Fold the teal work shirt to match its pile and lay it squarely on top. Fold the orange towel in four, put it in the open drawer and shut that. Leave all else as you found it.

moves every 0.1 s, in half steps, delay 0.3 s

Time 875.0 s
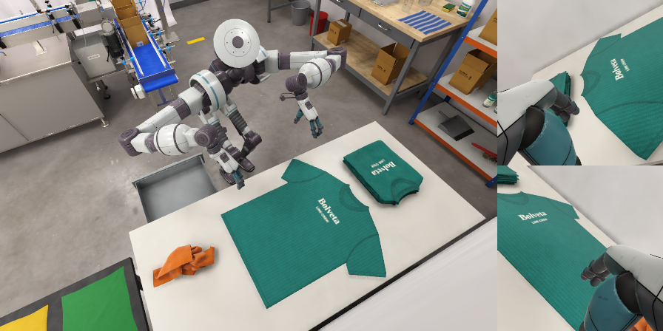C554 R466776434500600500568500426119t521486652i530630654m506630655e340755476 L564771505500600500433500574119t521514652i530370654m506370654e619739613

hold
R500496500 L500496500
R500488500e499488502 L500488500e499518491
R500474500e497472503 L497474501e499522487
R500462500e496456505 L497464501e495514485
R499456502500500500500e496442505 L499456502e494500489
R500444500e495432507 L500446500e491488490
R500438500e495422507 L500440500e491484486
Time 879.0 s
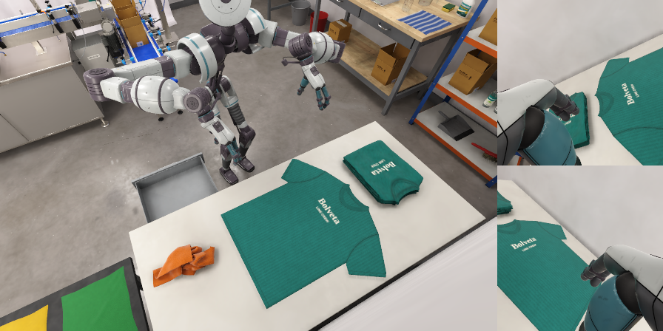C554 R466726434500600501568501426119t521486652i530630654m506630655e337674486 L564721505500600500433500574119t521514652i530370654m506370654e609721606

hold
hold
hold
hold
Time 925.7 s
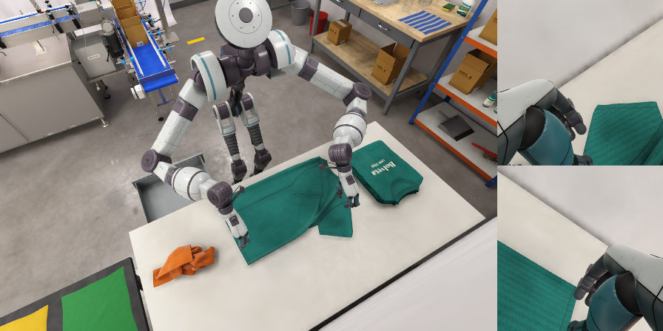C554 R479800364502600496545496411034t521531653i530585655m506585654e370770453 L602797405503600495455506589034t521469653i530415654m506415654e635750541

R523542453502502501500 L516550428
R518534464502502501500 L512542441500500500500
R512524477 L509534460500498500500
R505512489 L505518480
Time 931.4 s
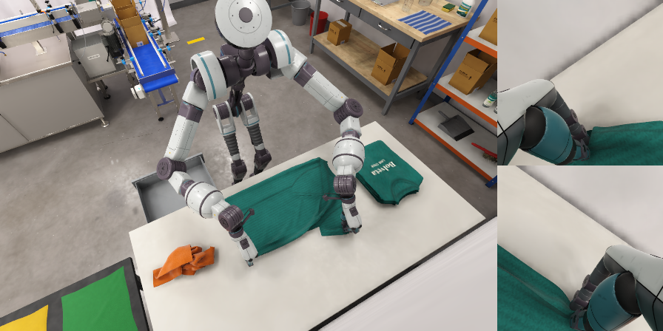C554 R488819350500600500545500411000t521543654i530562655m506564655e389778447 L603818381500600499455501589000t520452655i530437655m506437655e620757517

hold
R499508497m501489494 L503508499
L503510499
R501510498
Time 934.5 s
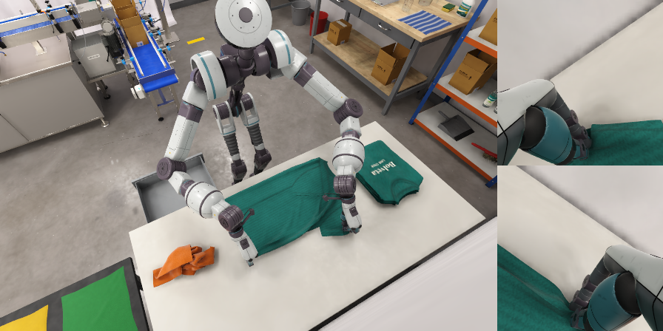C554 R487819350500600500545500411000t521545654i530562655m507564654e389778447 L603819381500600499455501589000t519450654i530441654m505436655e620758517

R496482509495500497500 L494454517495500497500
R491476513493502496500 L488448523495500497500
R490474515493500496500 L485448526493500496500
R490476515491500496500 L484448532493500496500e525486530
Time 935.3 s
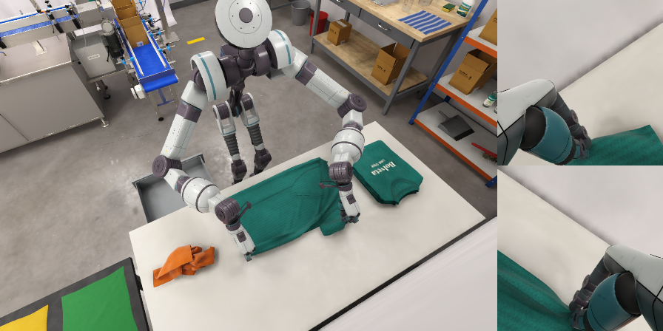C554 R485812353504600491545490411000t521545654i530562655m507564654e381778452 L599802389505599491456510589000t520450654i530441654m505436655e628754526

R489482521489500495500 L477464547491500496500
R488484523489500495500 L477466547491500496500
R488484525491500496500 L476468548491500496500e516492535
R488486525491500496500 L472470551491500496500
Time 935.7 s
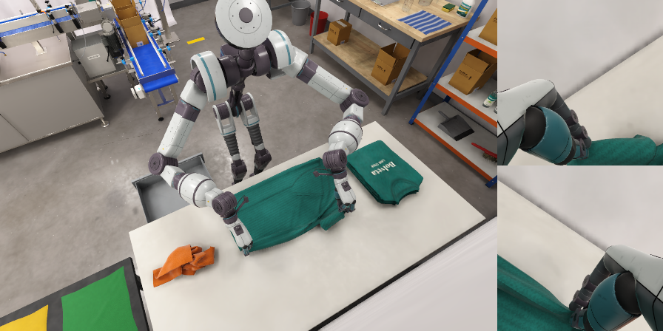C554 R484808357508599485544483412000t521545654i530561655m507564654e377778455 L595794397508598484456517588000t520450654i530441654m505436655e631754532

R487488527491500496500 L473474554492500494500
R488490525491500496500 L474480552493500496500
R489490521491500496500 L477482547493500496500
R489492517493500496500 L481488538495500497500
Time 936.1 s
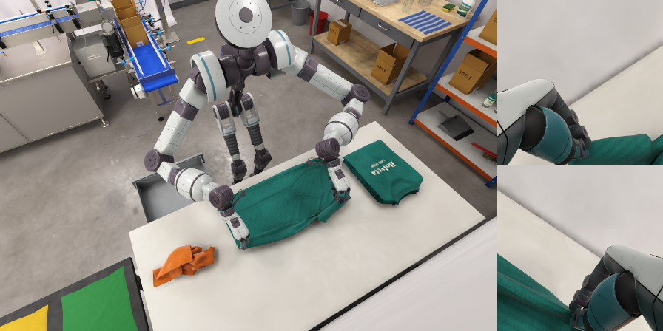C554 R481804362511597478543476413000t521545654i530561655m507564654e370777460 L591787407511597477457525587000t520450654i530441654m505436655e634753540

R493494514 L486492529e508496515
R494498508 L493496514499500497500
R498502504500500500500
L498500499
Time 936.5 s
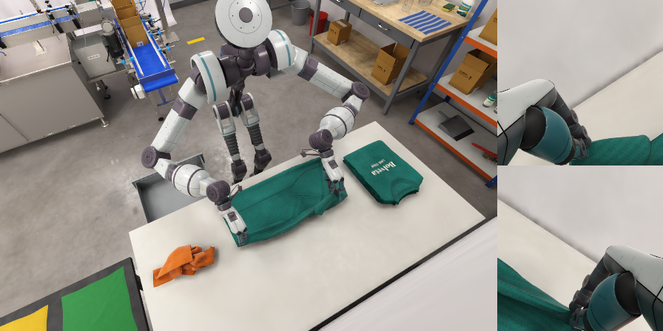C554 R479802366514595473542469415000t521545654i530561655m507563654e365777465 L586784416513595472458531585000t520450654i531441654m505436655e636754547

hold
hold
hold
hold
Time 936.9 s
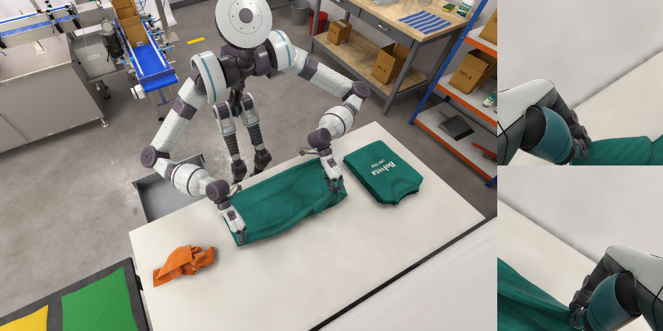C554 R479802366514595472542469415000t521545654i530561655m507563654e364777466 L586783417514595472458531585000t520450654i531441654m505436655e636753548

hold
hold
hold
hold
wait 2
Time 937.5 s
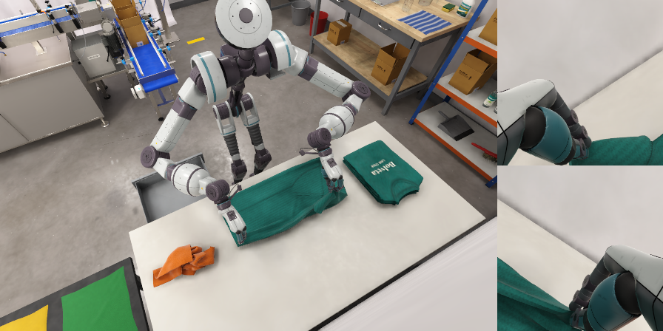C554 R479802366514595473542469415000t521545654i530561655m507563654e364777466 L586783417514595472458531585000t520449654i531441654m505436655e636753547

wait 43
R494488508496500498500 L496494512497500501500
R488478516495500497500 L494488526494500499500
R485472521493500496500e470482516 L492484534493500496500
R484474523493500496500 L492486534493500496500
R483472521493500496500 L491488531495500497500
R485476521495500497500 L492488530495500497500
R486474520495500497500 L491486531495500497500
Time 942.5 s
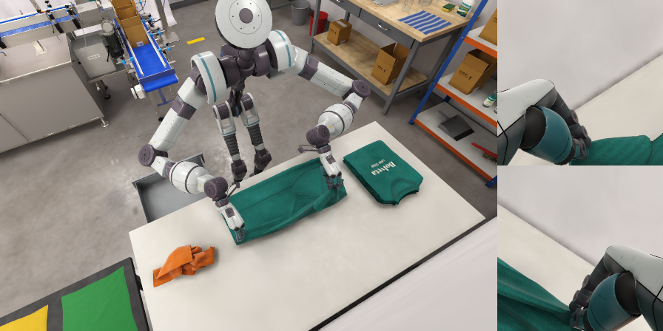C554 R477799369515594470542466416000t521545654i530561655m507563654e360775468 L585781421515594469458534584000t520449654i531441654m505436655e637753551

R486476520495500497500 L492488530495500497500e507492521
R491484513 L495492520
R497494505498500499500
hold
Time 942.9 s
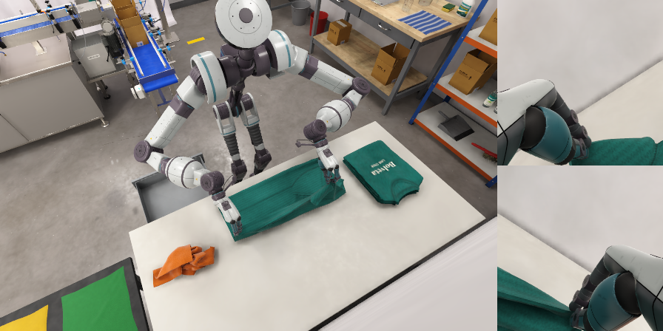C554 R474793373517592465541461417000t521545654i530561655m507563654e355772472 L583778427517592465459539583000t520449654i531441654m505436655e638753556

hold
hold
hold
R499498502 L499498502
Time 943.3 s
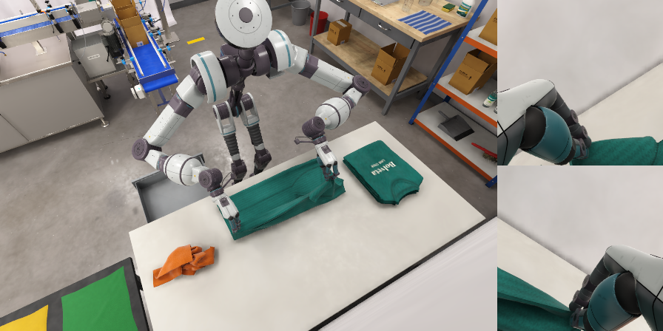C554 R473791375518591464541459418000t521545654i530561655m507563654e353771474 L582777430517592464459540582000t520449654i531441654m505436655e639752558

R498498499 L499498502
R498498499
hold
hold
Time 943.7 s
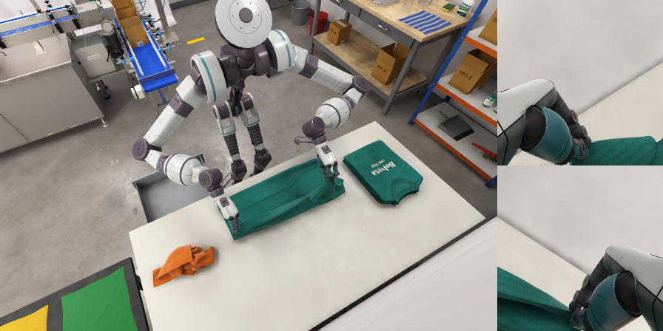C554 R473791375518591464541459418000t521545654i530561655m507563654e353771474 L582777430517592464459540582000t520449654i531441654m505436655e639752558

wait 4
R499498502498500499500 L499490502498500499500
R498496504496500500500 L498482504496500498500
R498494508496500500500 L495472506495500497500
R497492510495500497500 L492468512496498496500
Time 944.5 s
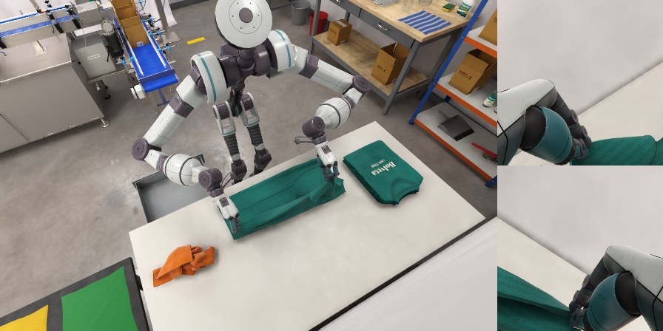C554 R472791375518591464541459418000t521545654i530561655m507563654e353771474 L582777430517592464459540582000t520449654i531441654m505436655e639752558

R495492511495500497500 L490466515496498496500
R493494514495500497500 L487470518493500496500
R491494518493500496500 L485474521491500496500
R492496521491500496500 L485480526491500496500e503496508
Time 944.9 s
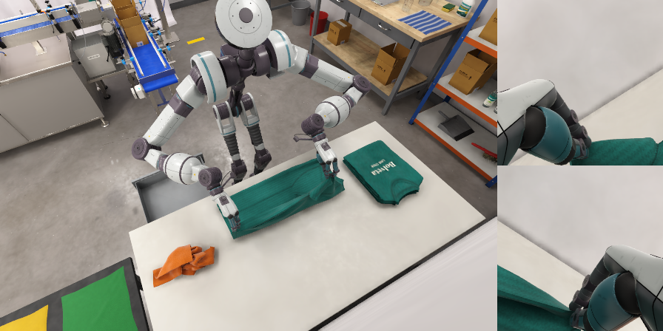C554 R472789376519590461540456420000t521545654i530561655m507563654e352771475 L582772431519590461460543581000t520449654i531441654m505436655e639751558

R490498520491500496500 L484484528494500495500
R490498520493500496500 L484488528494500495500
R491500518495500497500 L486494524495500497500
R493502514495500497500 L488498521495500497500
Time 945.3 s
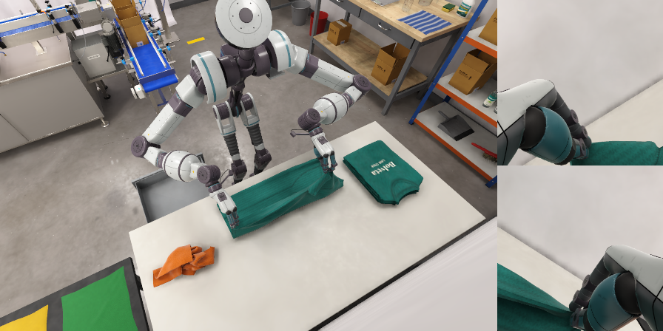C554 R470788379522587456539451422000t521545654i530561655m507563654e349773482 L578766436522587456461549578000t520449654i531441654m505436655e640751560

hold
L498498504
L500500500
hold
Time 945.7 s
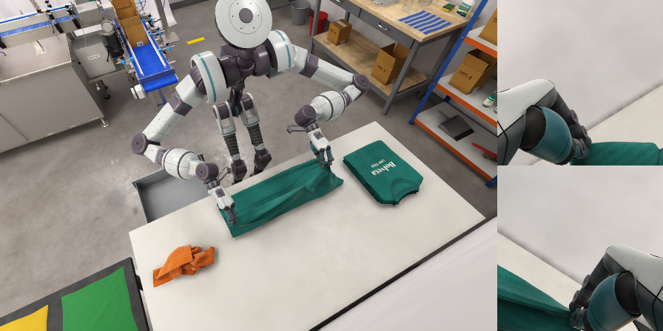C554 R469788382523585453538447424000t521545654i530561655m507563654e348774487 L576765440524585453462553576000t520449654i531441654m505436655e640752562

hold
hold
hold
hold
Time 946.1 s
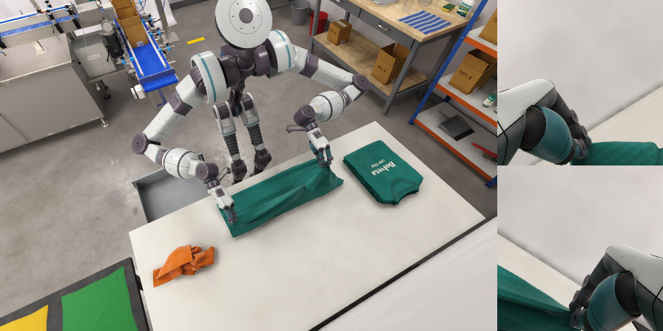C554 R469788383523585452538447424000t521545654i530561655m507563654e348775487 L576765440524585452462553576000t520449654i531441654m505436655e640752562

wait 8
R502500496 L504498493
R504502491 L508494484502500501500
R508502484502500501500 L512492477
R512502479 L515490470e501488485
R512500475502500501500 L517490466502500501500e503488481
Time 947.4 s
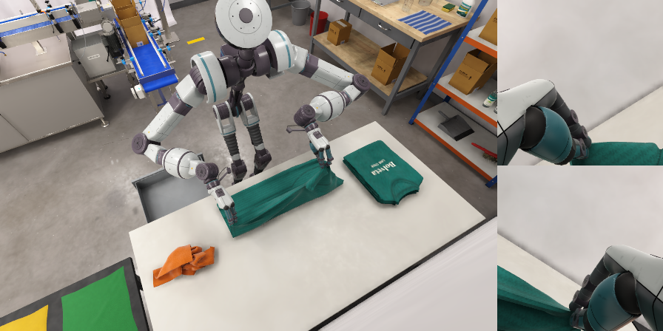C554 R469788382523585452538447424000t521545654i530561655m507563654e348775487 L576765440524585452462553576000t520449654i531441654m505436655e640752561

R514502476 L519488462e502488479
R512502475502500501500 L520488461501500503500e499492479
R513500473502500501500 L520484461501500503500
R512502475 L518488464
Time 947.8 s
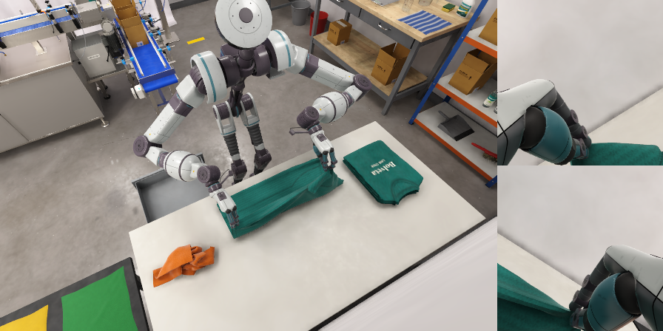C554 R471789378523585453538448424000t521545654i530561655m507563654e351775483 L579763433524585454462552576000t520449654i531441654m505436655e640750558

R512504479503498499500 L516490468502500501500
R511502483 L512492475
R506498487502500501500 L510492480
R504500493 L504496491500500500500
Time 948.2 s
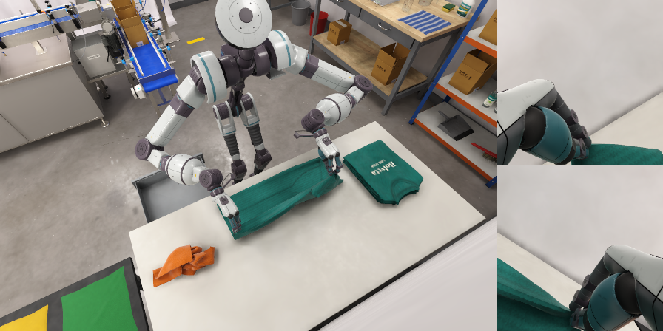C554 R474789373522586454539449423000t521545654i530561655m507563654e354776478 L583760426523586455461551577000t520449654i531441654m505436655e640749554

L502498496
R500500500
hold
hold
